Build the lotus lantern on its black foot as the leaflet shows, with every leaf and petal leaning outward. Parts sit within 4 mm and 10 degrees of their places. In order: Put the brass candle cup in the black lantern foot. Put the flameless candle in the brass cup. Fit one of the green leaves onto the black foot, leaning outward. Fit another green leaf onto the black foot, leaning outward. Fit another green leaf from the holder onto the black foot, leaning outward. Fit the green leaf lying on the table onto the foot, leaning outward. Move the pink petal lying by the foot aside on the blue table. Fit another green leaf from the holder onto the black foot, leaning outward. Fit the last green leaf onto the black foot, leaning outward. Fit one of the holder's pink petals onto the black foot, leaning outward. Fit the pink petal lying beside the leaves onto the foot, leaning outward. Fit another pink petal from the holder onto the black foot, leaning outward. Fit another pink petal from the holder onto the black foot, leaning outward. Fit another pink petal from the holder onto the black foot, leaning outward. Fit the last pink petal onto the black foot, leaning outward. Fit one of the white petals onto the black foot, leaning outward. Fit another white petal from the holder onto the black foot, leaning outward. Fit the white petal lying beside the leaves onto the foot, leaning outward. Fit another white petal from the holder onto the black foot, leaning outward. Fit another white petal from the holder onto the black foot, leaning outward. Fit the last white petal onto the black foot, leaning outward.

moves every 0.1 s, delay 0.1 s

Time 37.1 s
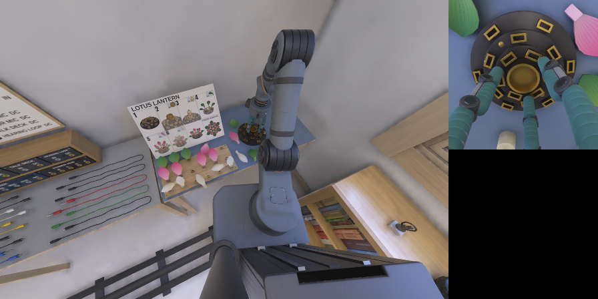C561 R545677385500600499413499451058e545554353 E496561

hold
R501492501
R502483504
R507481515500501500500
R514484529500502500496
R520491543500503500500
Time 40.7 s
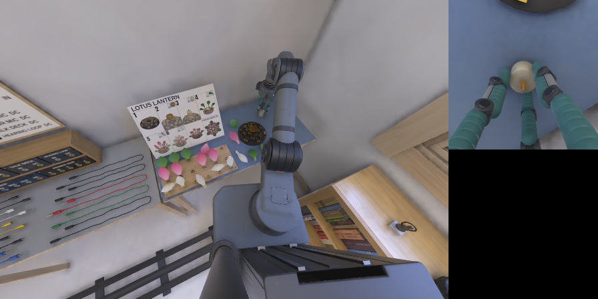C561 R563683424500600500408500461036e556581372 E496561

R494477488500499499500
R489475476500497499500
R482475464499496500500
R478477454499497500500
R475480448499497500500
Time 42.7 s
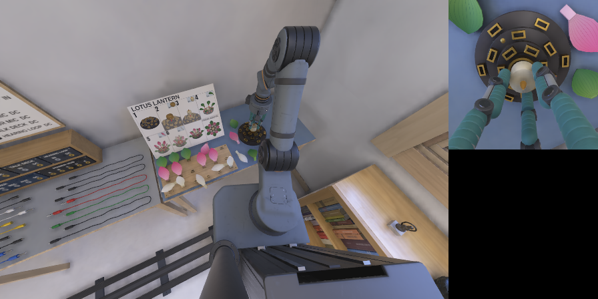C561 R545671385500600500413500451036e545550349 E496561

R500503500
hold
hold
hold
R500503500
R500507500500500500513
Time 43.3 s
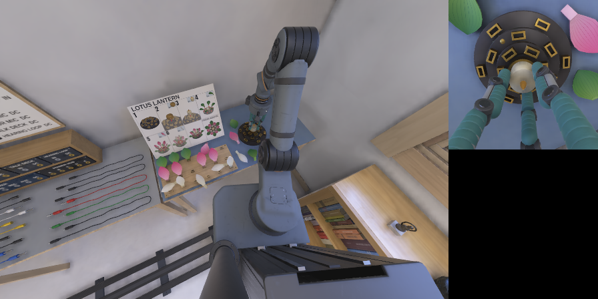C561 R545672385500600500413500451036e545551349 E496561

R500506500
hold
hold
hold
hold
R500493500
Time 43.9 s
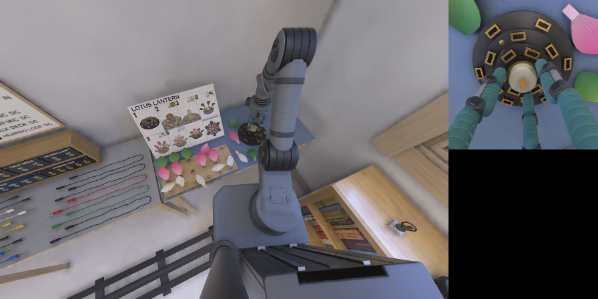C561 R545674385500600500413500451049e545552351 E496561

R500486499500499500500
R500479495500496499500
R499478489498491499509
R497482476496482499500
R496491463495474499517
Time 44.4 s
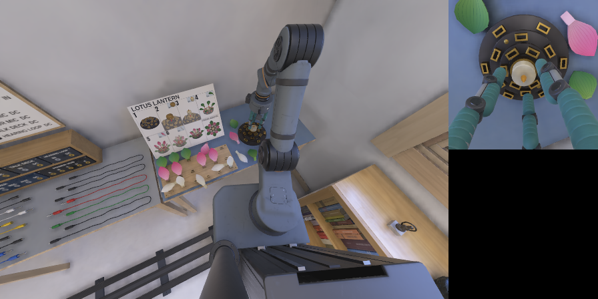C561 R544666383501600500417501445050e545547344 E496561

R496502455494469499500
R495512453493468500507
R495522455493470501500
R496528459494473501500
R498526470495479501500
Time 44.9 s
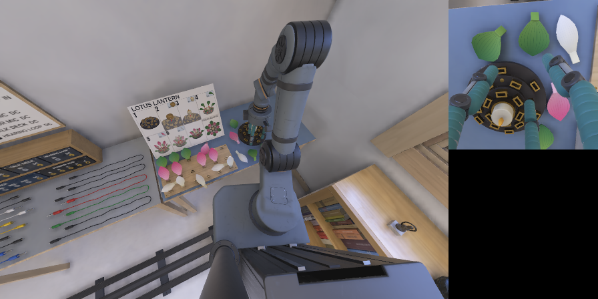C561 R542671357505599490462493408071e542545339 E496561

R499521482496487500500
R500516491498494500500
R500512495e501509508
R501506498
hold
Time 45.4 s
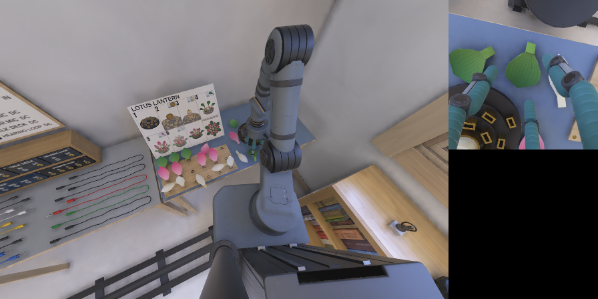C561 R542680350507599487479489403071e540549345 E496561

hold
hold
R500508499
R500515498500499501500
R500514499
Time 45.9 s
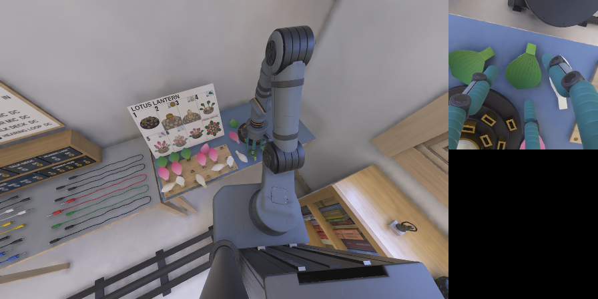C561 R542681350506599487479489403071e540550347 E496561

R500510499500500500500
R500505499
hold
hold
R500500500500500500472
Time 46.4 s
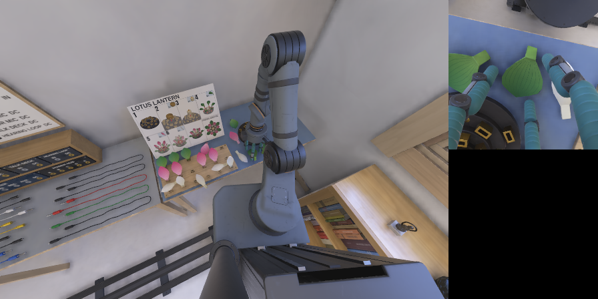C561 R542686349506599487479488403071e539554351 E496561

hold
hold
hold
hold
hold
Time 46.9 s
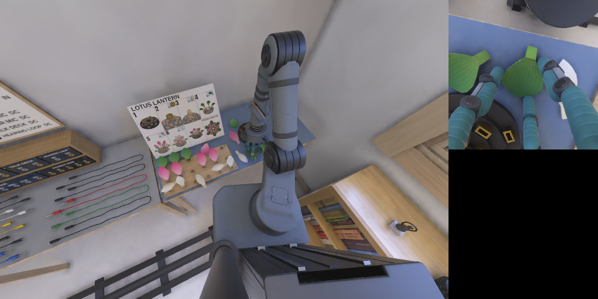C561 R542686349506599487479488403056e539554351 E496561

hold
hold
hold
hold
R500493500
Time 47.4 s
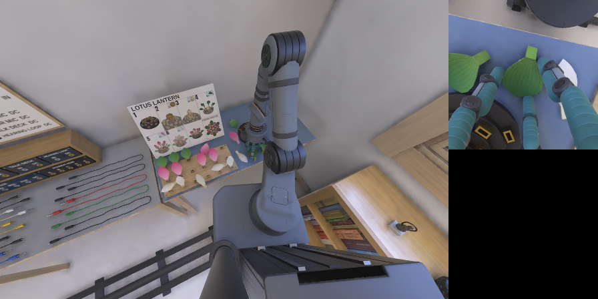C561 R542686349506599487479488403055e539554351 E496561

R500484502e508487480
R499473510503499502500e516481468
R498464519507499504500e522477460
R496459533510499505500e526479458
R494459545513498506500
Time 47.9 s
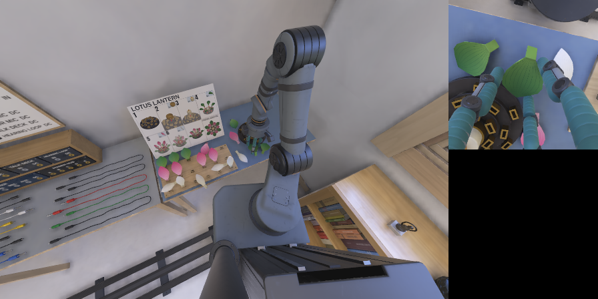C561 R541673356503600494480495402055e548544334 E496561

R494465555515497507500
R493473562517498507500
R493486566518498507500
R493497565519497507500
R494507555517497507500
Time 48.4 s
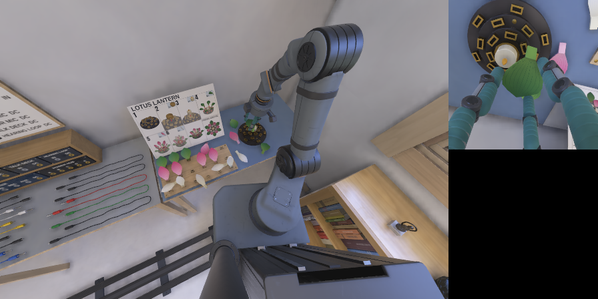C561 R538659383492598519484518403055e553543330 E496561

R497512542514498505500
R498514529511499504500
R498515520508499503500
R499515514506499502500
R499515510505500502500
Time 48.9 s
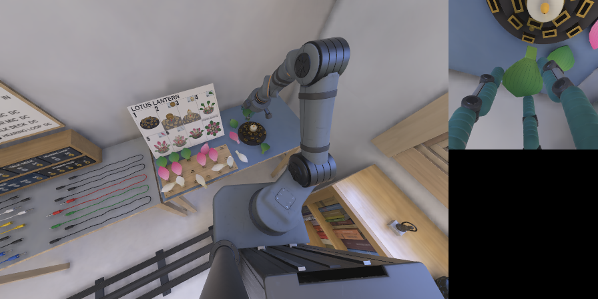C561 R535665404483590540485538409055e558553338 E496561

R499516506503500502500
R499515503
R500510502
R500504501
hold
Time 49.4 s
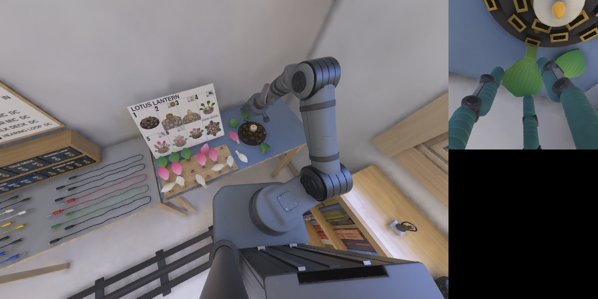C561 R535673407481588544484541410055e560563338 E496561

hold
R501504500501500500500
R501507500502500499500
R500506499
R500504500
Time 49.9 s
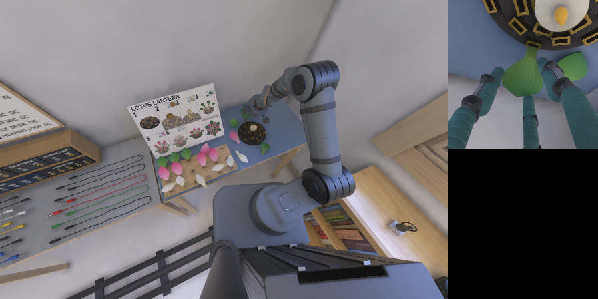C561 R535674407482587545484543411055e560565337 E496561

R500504500
R500505500
hold
hold
hold
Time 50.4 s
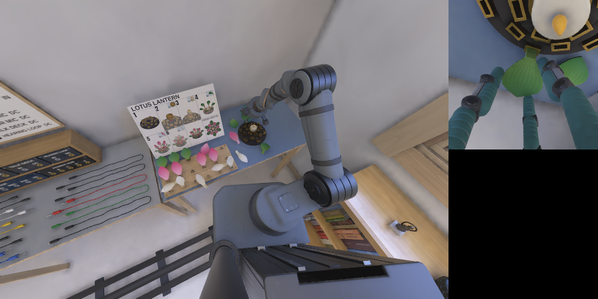C561 R535676407482587545484543411055e560567337 E496561

R501503501498501500500
R501505501496501500513
R500505501
hold
hold
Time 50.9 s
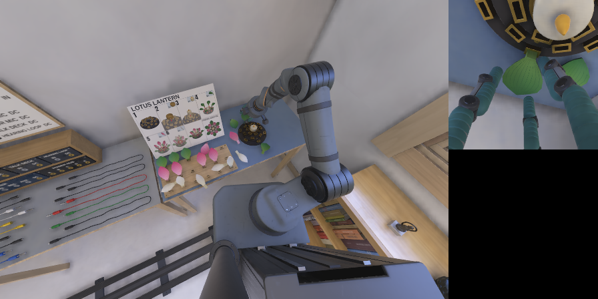C561 R535678407482589542484540410066e560567340 E496561

R500500500
hold
hold
hold
R501493496
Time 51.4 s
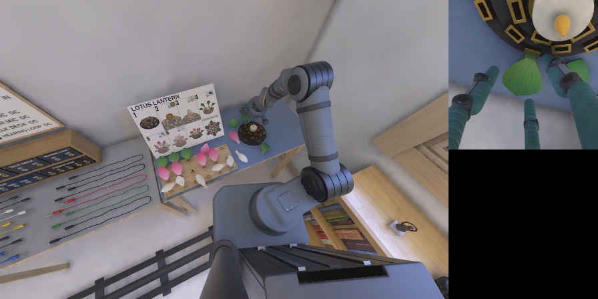C561 R535678408482589543484540410068e559567340 E496561

R503485492
R506480488497504502500
R509480484494510504500
R511484480489518507500
R514488476485525509500
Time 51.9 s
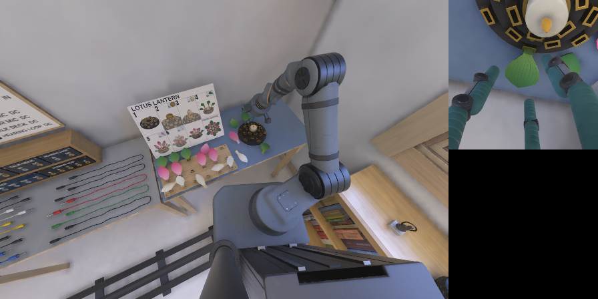C561 R537670403482590540476536410068e561558337 E496561

R517492472482532510500
R520496468480536509497
R521499466479538508500
R522502465479539506500
R523506465478540504500
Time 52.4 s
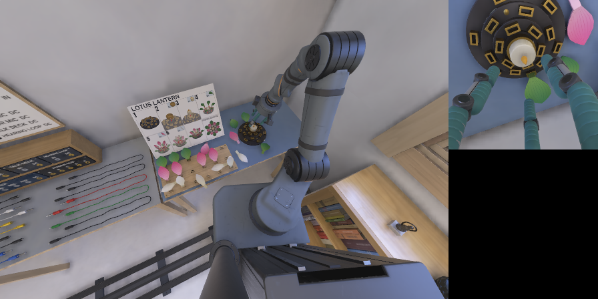C561 R547666387483596520424501434065e562547336 E496561

R523509465478541502500
R522512466479541499500
R520515466479541497500
R516518471481536496500
R513519476484530495500
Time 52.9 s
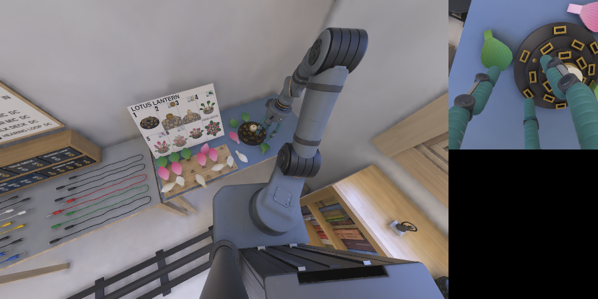C561 R560671367486599492402487515065e566550343 E496561

R508519483490520496500
R503517489494511497500
R501510495
R500503499499501499500
hold
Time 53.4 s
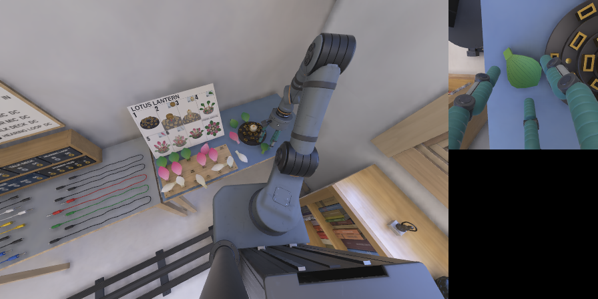C561 R562679361487597481409496541065e568554349 E496561

hold
R499507499501500500500
R498514498
R498515497
R499511498
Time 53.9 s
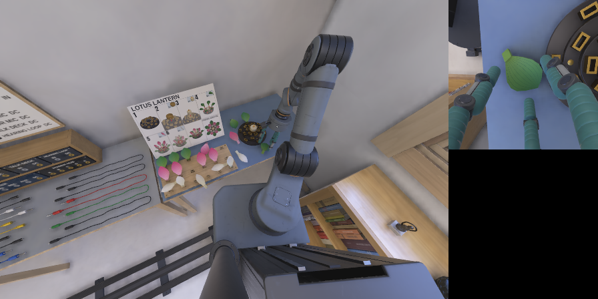C561 R562682360487597482409496542065e568556351 E496561

R499505499
hold
hold
R500500500500500500478
hold
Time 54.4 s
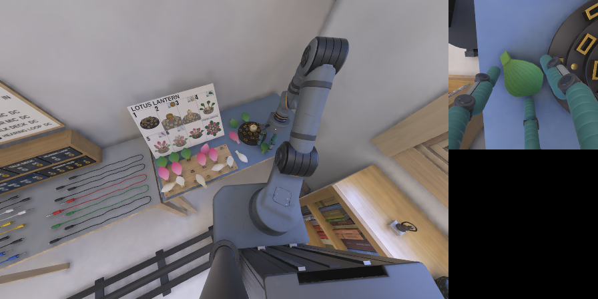C561 R562685360487598482409496542065e568558353 E496561

hold
hold
hold
hold
hold
